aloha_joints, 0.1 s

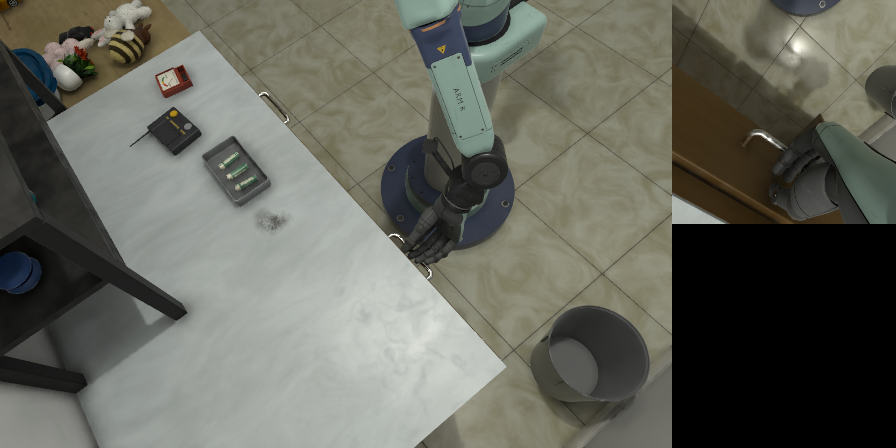R joints -20 57 33 110 -106 45 -48, 452 295 85, 92 0 -38, -38 0 -92, 9, tips 16 35 124, 21 58 126, 4 58 125, -12 59 121, -28 61 109. Camera 697 554 940, -17 -42 -89, -80 59 -12
[-0.348, 1.000, 0.572, 1.920, -1.850, 0.780, -0.843, 0.09, 0.016, 0.035, 0.124, 0.021, 0.058, 0.126, 0.004, 0.058, 0.125, -0.012, 0.059, 0.121, -0.028, 0.061, 0.109]

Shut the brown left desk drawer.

[-0.346, 0.988, 0.574, 1.920, -1.840, 0.781, -0.854, 0.56, 0.014, -0.005, 0.123, 0.021, 0.071, 0.126, 0.004, 0.070, 0.125, -0.012, 0.071, 0.121, -0.028, 0.073, 0.109]
